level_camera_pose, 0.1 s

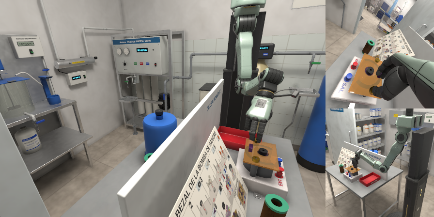R 398 397 600, 1 100 1, -70 2 -71, 36, tips 19 29 149, 31 83 150, 8 84 150, -13 49 80. Base. Camera 576, -2 38 92, 100 5 0
R600599400501600501430502429036t500500500i500500500m500500500r500500500 B500500500

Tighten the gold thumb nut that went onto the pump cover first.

R598599397501600501442502419036i500501500
